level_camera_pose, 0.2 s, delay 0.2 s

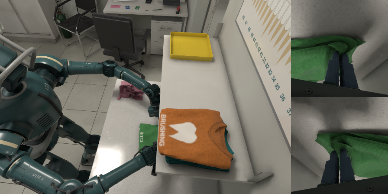R 94 857 347, 38 79 48, -92 40 6, 5. L 102 858 479, 31 80 -51, 91 -40 -8, 4. Base. Camera 1813, 0 78 62, 100 0 0
R523714337538579548408540506005 L525715370531580449591460492004 B500500500

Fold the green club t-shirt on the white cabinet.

R523713337535580548407537506013 L525713370529581449592463492016
